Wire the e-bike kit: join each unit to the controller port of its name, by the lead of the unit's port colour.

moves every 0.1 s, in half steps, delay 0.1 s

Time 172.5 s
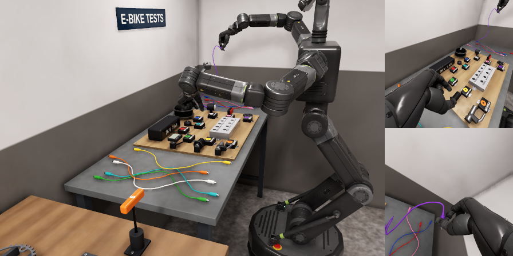C520 R552549755492596526424477561000t541540622i521550622m506544573r490540565l479539559e655508729 L505587550545582535563499422010t515471625i515436626m506456574r490460566l479461560e569561490

R549584486491494487500
R545586486493494486500
R541588484494494487500
R540592483493494486500
R540590483493492486500
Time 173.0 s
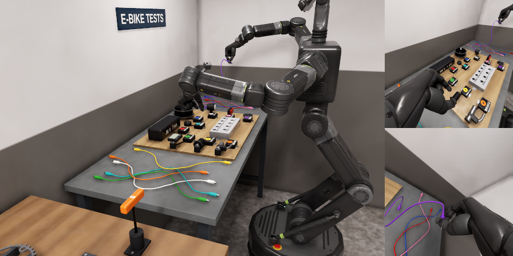C520 R563571751501598520419489558000t541540622i521550622m506544573r490540565l479539559e661516733 L505587550545582535563500422010t515471625i515436626m506456574r490460566l479461560e569561490

R539590484493492486500
R538590482493492486500
R536588478491492485500
R537588472492492483500
R538588467491492480500
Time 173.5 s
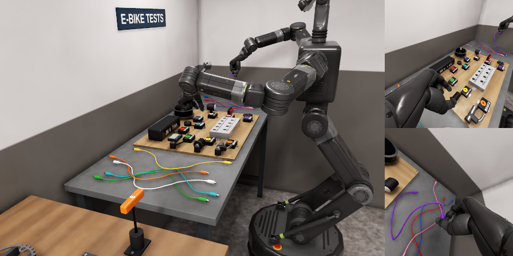C520 R572593745512598514415503553000t541540622i521550622m506544573r490540565l479539559e663523735 L505587551545582535563500422010t515471625i515436626m506456574r490460566l479461560e569561490

R535584463491492480500
R533582460490490479500
R533582457488490478500
R532582454489490476500
R533580452489490476500
